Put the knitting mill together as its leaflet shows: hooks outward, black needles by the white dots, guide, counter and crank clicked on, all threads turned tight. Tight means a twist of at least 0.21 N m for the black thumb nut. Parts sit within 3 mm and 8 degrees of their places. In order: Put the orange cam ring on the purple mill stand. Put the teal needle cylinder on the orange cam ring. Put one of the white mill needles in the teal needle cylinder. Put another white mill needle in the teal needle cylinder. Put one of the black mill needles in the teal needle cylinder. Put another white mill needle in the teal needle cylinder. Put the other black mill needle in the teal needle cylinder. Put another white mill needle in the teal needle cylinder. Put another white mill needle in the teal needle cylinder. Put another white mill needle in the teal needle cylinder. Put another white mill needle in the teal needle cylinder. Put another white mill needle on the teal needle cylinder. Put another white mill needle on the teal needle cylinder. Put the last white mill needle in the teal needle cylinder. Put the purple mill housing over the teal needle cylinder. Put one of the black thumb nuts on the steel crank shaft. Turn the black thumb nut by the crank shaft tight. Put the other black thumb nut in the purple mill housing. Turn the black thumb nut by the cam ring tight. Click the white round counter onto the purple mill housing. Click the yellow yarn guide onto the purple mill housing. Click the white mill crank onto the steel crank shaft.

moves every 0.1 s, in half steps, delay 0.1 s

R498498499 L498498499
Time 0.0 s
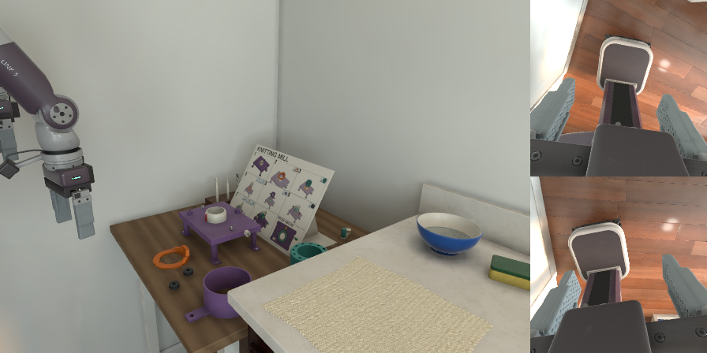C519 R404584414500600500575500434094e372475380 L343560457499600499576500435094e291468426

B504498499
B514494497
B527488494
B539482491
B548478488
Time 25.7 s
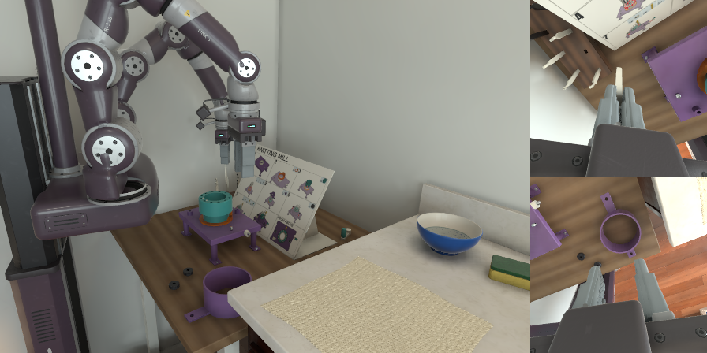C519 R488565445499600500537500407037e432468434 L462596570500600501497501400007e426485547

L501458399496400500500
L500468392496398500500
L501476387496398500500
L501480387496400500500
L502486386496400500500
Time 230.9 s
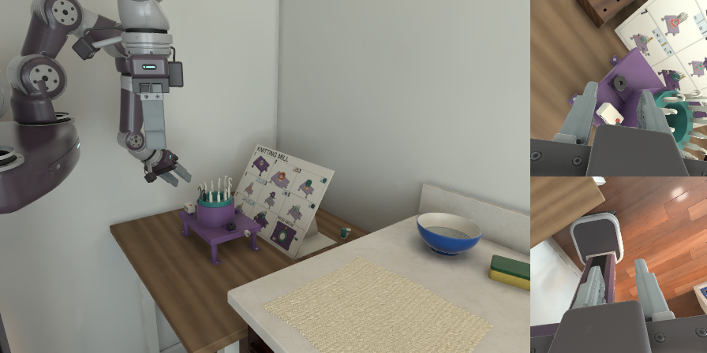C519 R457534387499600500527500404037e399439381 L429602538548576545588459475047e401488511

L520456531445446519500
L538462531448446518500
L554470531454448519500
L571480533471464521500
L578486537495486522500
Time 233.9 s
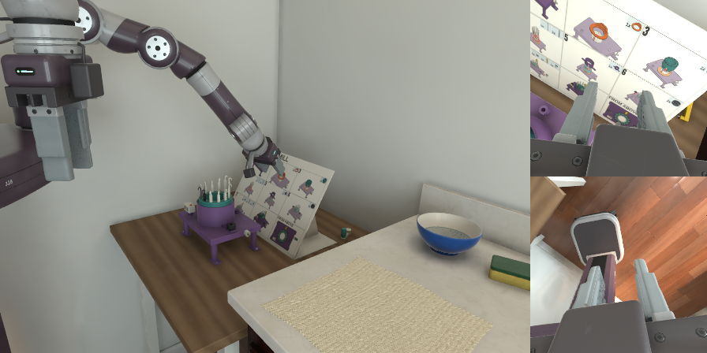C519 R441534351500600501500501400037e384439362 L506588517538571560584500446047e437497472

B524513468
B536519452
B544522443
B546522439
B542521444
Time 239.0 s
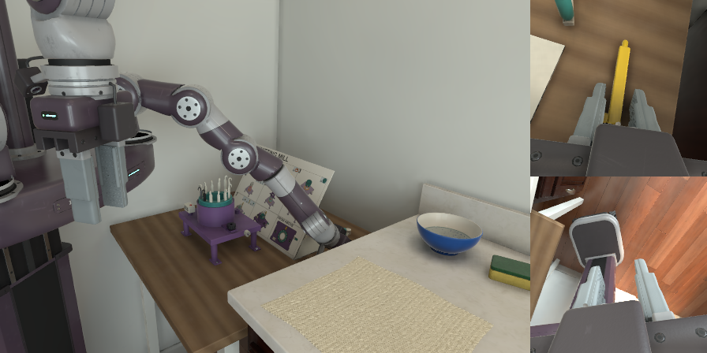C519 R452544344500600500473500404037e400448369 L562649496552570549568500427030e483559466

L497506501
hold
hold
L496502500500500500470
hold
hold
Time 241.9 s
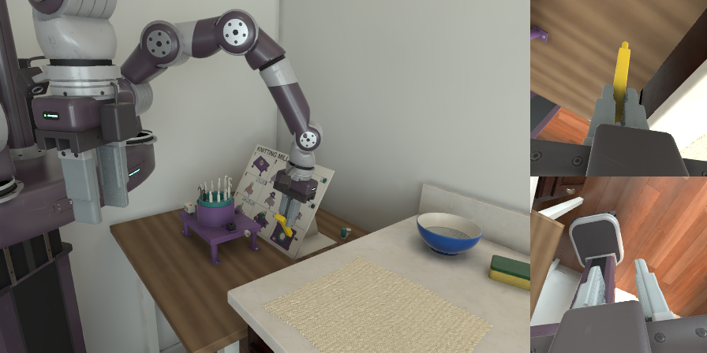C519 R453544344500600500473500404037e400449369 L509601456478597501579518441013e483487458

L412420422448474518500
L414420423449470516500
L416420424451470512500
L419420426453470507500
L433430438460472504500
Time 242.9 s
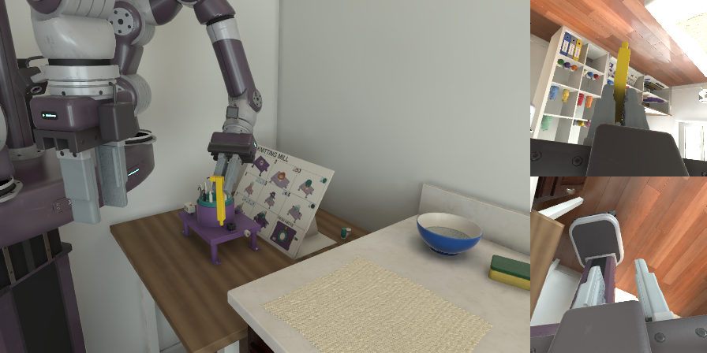C519 R452544344500600500473500404037e400449369 L475569425481571432596500473013e459464464

hold
hold
B500500502
B499501510
B497501520
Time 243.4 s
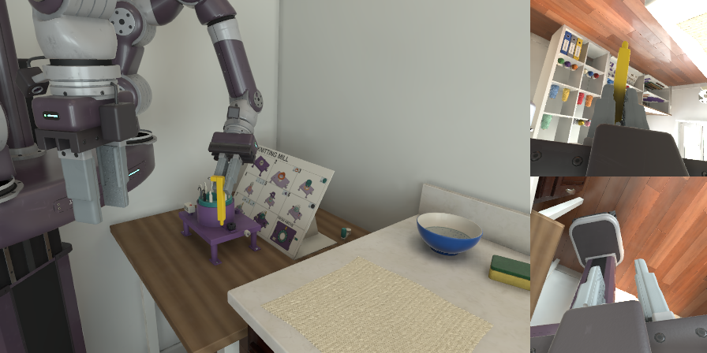C519 R453544344500600500473500404037e400449369 L476569425481571432596500473013e459464464

B495501531
B493502541
B492502550
B491502558
B489503565
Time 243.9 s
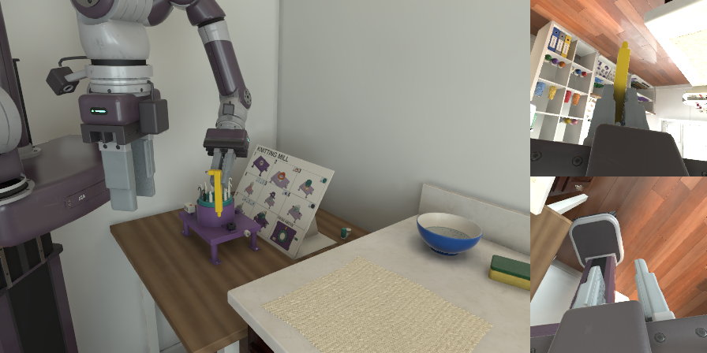C519 R460544354500600500486500401037e404449372 L472569437489571430599500485013e450464475

B488503571
B488503575
B488503578
B487503580
B487503580
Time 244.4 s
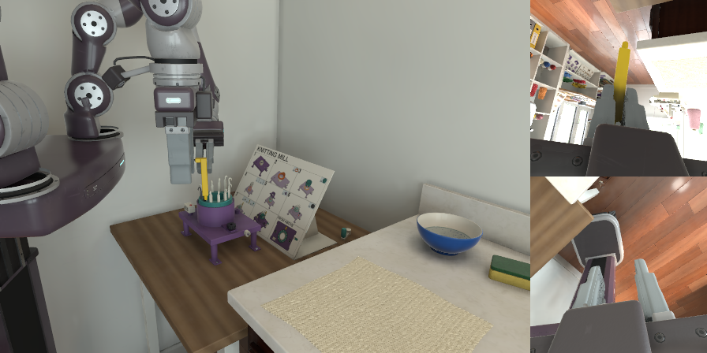C519 R470544379499600500513500401037e411449381 L459569462508571430599500512013e429464492

B488503578
B488503575
B489503570
B490502564
B491502557
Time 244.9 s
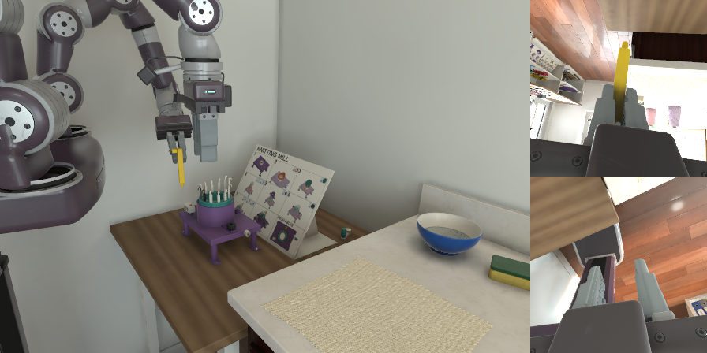C519 R473544406499600500540500408037e416449392 L439569484528571435592500540013e401464503

B492502548
B494502539
B495502530
B497501520
hold
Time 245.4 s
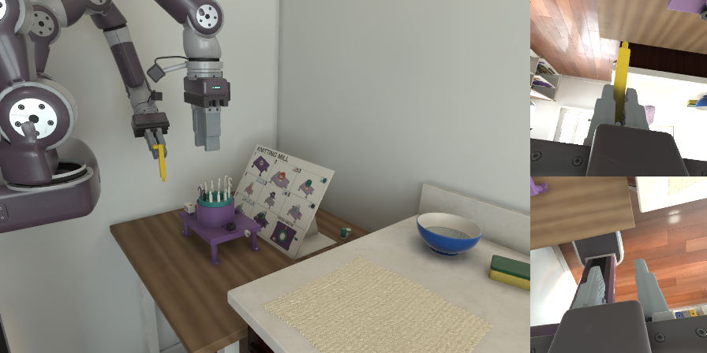C519 R471544423500600500555500417037e418449399 L425569493539571441584500555013e384464506

B505500501
B516500499
B528500500
B539500500
B547500499
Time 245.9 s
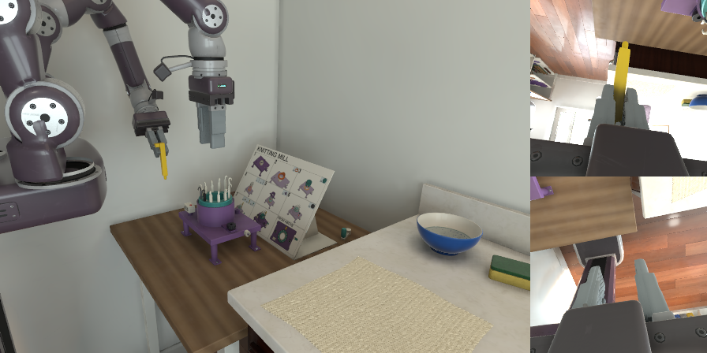C519 R474543427500600500557500418037e423449403 L427568496540571442583499556013e388464510

B555500499
B559500500
B561499500
B560499500
B558500500
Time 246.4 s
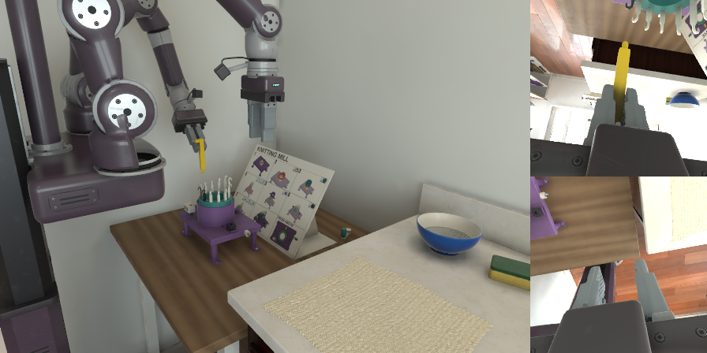C519 R500544444500600500556500417037e447449420 L453569514539571441583500556013e412464526

B552500499
B544500499
B534500500
B523500500
B510500500
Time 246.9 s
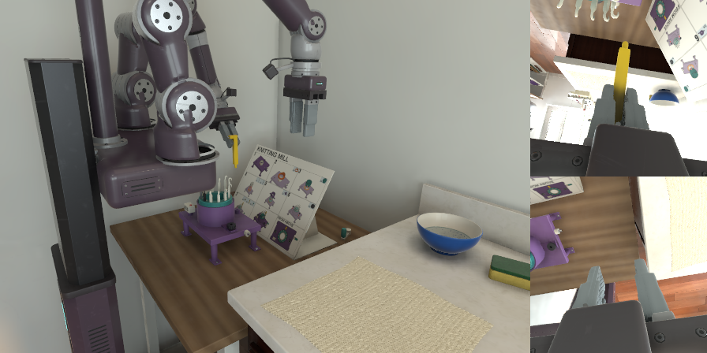C519 R522544459499600500556500417037e468449434 L475569529539571441583501556013e434464541

hold
hold
hold
hold
hold
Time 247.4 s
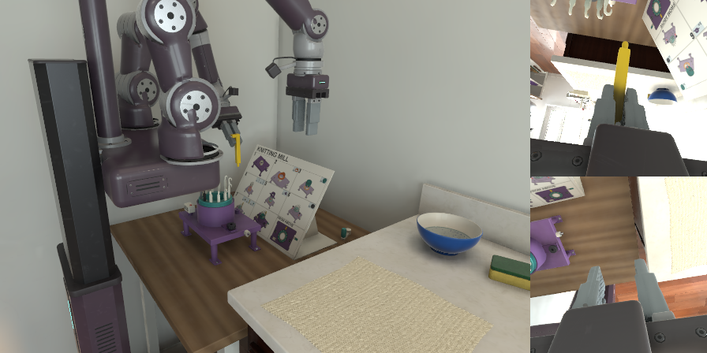C519 R523544459500600500556500417037e471449436 L476569529539571442583500556013e436464542

hold
hold
hold
L496528500499498497500
L495562504499496497500
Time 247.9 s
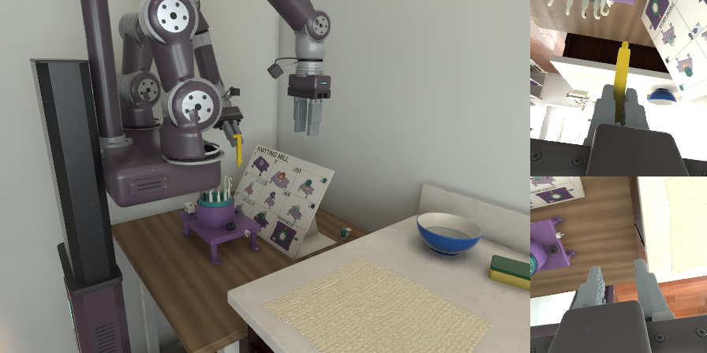C519 R524544460499600500556500417037e471449436 L477569530539571441583500556013e436464542

L494592511499496497500
L493608512501496498500
L492612511
L489604508504498502500
L491582504
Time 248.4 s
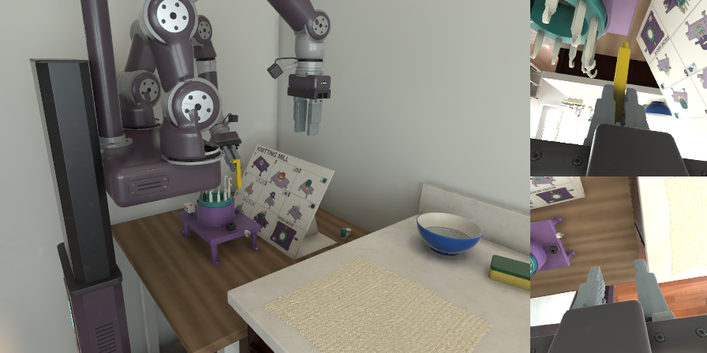C519 R524544460500600500556500417037e471449436 L476593532542569441582500558013e443485556

L495556502504500502500
L496528500
hold
hold
hold
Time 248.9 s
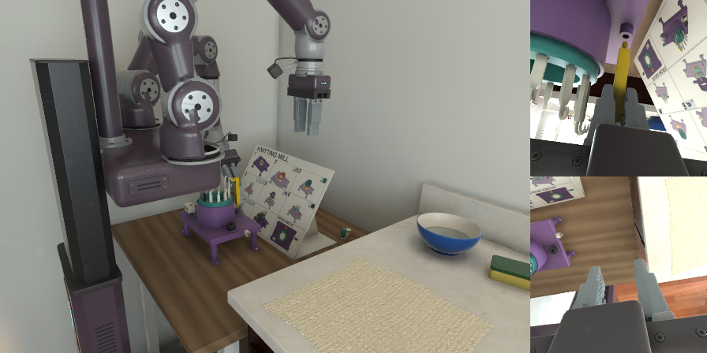C519 R524544460500600500556500417037e471449436 L474606532541571442582500558013e446496560

L499502497501500503500
L501504498
L501506498501498503500
L498510499501498503500
L498510499
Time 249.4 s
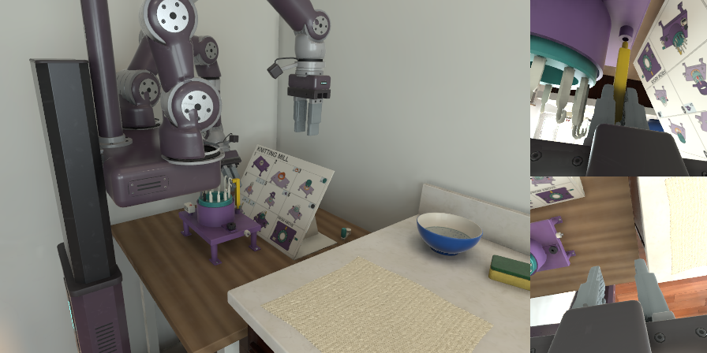C519 R524544460499600500556500417037e471449436 L475608532540572443581501558013e447497559

L498506499
hold
hold
hold
L499504497
L499508497
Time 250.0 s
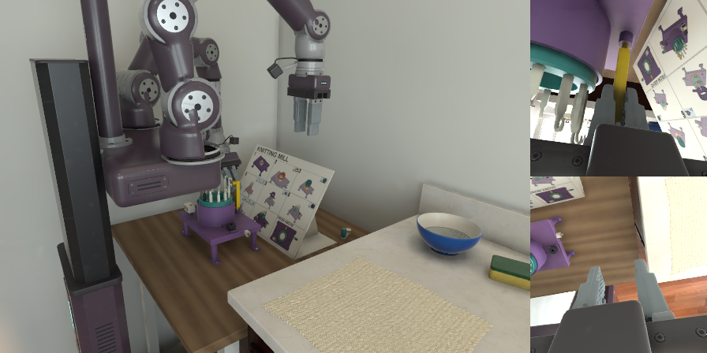C519 R524544460499600500556500417037e471449436 L475609532539572443581502558013e447498560

L499514497
L500516496
L501516494
L504518493
L504520493
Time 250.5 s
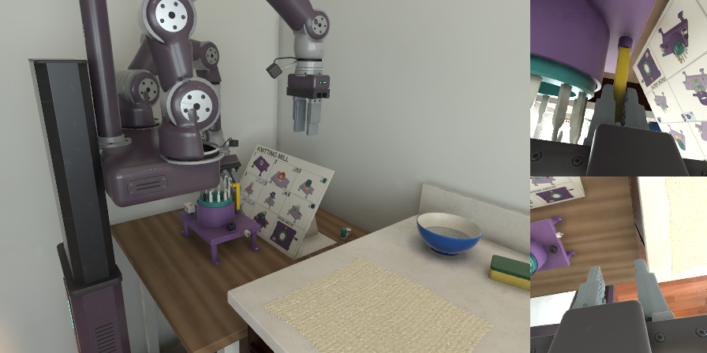C519 R523544460500600500556500417037e471449436 L475611532540571442581501558013e447501561

hold
hold
hold
L500510496
L499504497
L498498499
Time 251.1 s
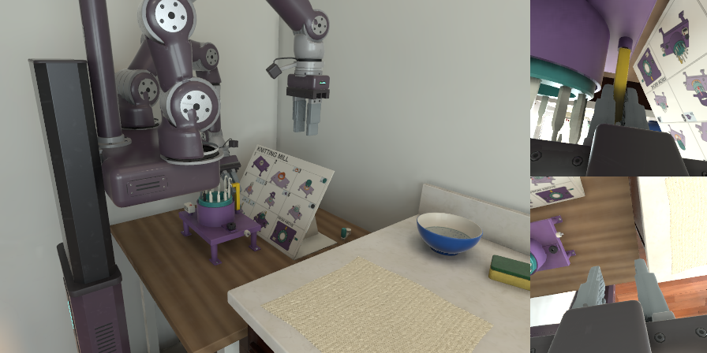C519 R523544460500600500556500417037e471449436 L475612532541571442581501558013e447502561

L497494501
L497492501
hold
hold
L497492501500500500510
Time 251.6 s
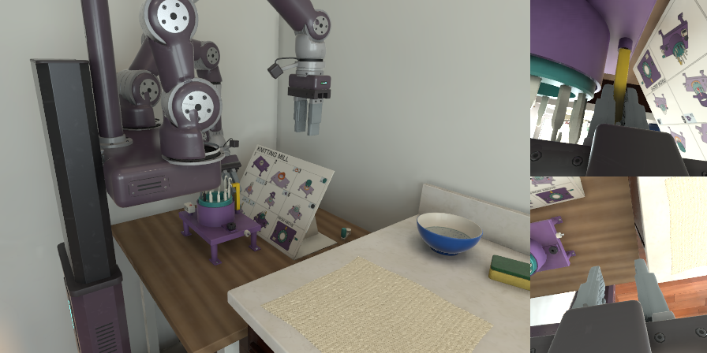C519 R524544460499600500556500417037e471449436 L475612532539572443581502558013e447501560

L497492501500500500506
hold
hold
L496494503
L490484511
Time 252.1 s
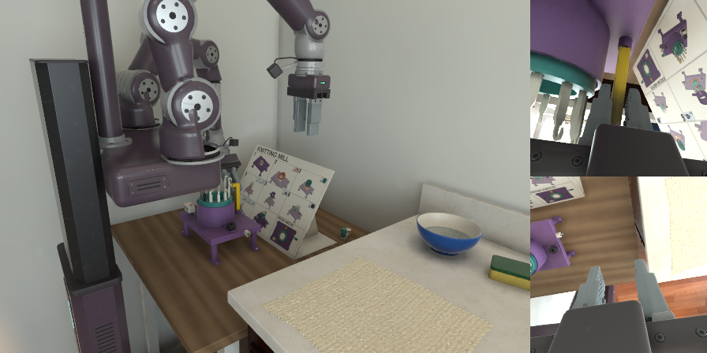C519 R524544460500600500556500417037e471449436 L474611533539572443581501558019e447500560

R509504514506496501500 L483470520501502498500
R525514543517488502500 L476456528505508496500
R544526571528478499500 L475436530513522493500
R560534593538472497500 L476418528523540487500
R571536605542470493500 L477406526530554482500
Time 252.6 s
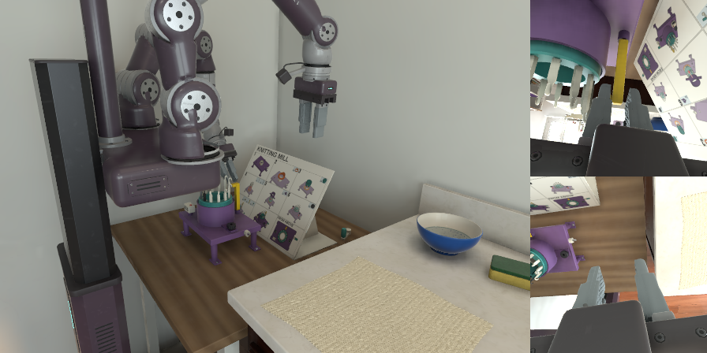C519 R529547469498599511563509423037e478451439 L470601539538574444585496552019e441490561

R575538607542470488500 L477400522534566482500
R574536609542470481500 L475396521539572486500
R573534606540472476500 L476398524541574490500
R571534605535474473500 L475402525542574493500
R573534606532476469500 L476402528543572496500
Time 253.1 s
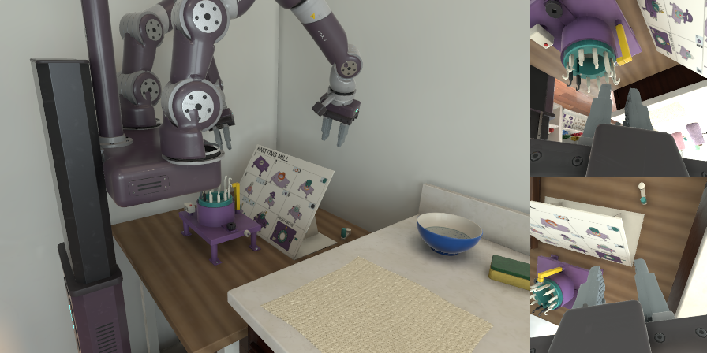C519 R549558498500590544584524451037e499463449 L464575546519587454596474491019e433464544

R577534606531478467500 L477402531544570498500
R576534605528480465500 L479402532547570500500
R568530594522484466500 L482408529546564502500
R556524579515488472500 L485422524539552503500
R539514554511494479500 L489446517526534502500
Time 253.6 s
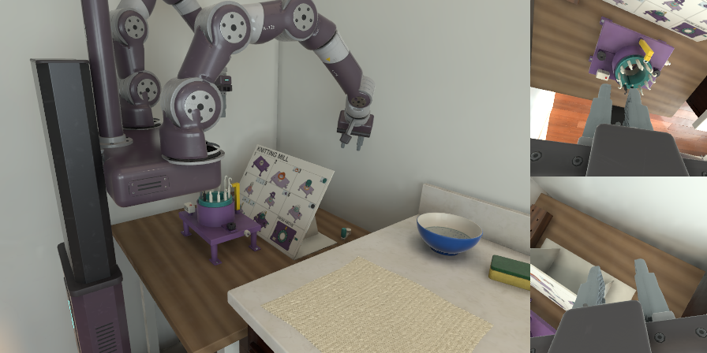C519 R569568526511575565596508474037e513483460 L459549555502599488568490428019e420450521

R516504525 L494474508512516502500
Re511488508 Le509482509
R500496500
hold
Le511484513
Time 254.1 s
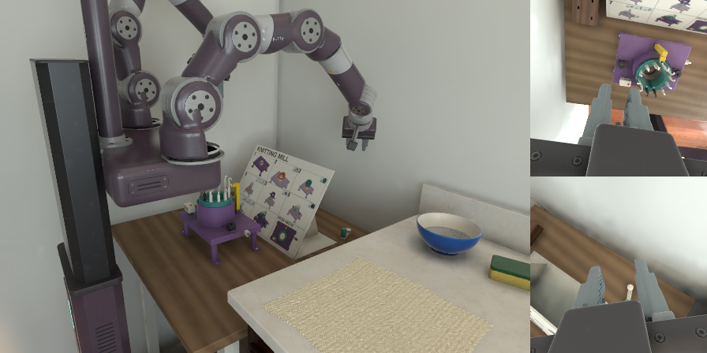C519 R574570533516571569597500477037e517487464 L458542557500600500556500417019e415448516

hold
hold
R498502499 L498504499
R498516499e500520500 L498518499e503518504
R498534499e500536500 L498534499e502536501
R498544499e500544500 L498542499e502544501
